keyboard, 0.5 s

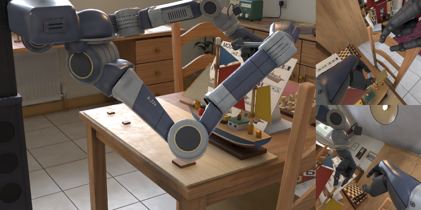R 338 277 1300, 24 65 73, 21 -76 61, 12, tips 15 28 124, 15 66 125, 7 43 74, -10 40 66, -22 39 59. L 295 357 1379, 9 95 -31, -96 0 -28, 4, tips 15 -33 124, 16 -61 126, 7 -44 67, -10 -41 59, -21 -40 54. Base. Camera 651, 0 32 95, 100 1 0

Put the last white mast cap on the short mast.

R> x1 L> a1 f9 x4 thumb 2 0 0
